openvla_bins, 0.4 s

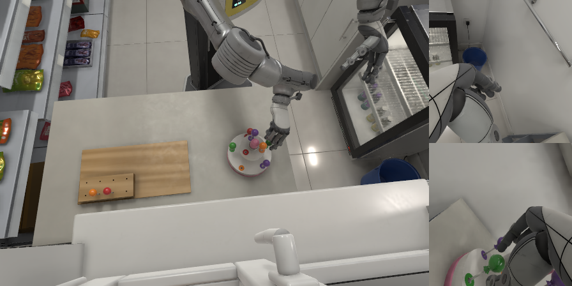R 214 -4 921, -34 68 64, 13 71 -69, 26, tips 14 21 134, 16 77 136, 7 48 73, -11 45 65. L 450 -217 747, -37 86 36, -89 -21 -41, 104, tips 9 10 133, 25 -112 135, 6 -113 135, -11 -113 131. Base. Camera 950, 2 -36 -93

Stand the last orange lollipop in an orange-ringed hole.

132 118 115 128 130 128 76 128 125 128 128 132 128 128 128 133 128 127 131 128 128 128 128 128 128 255 128 128 128 128 128 128 128 128 128 128 128 128 128 128 128
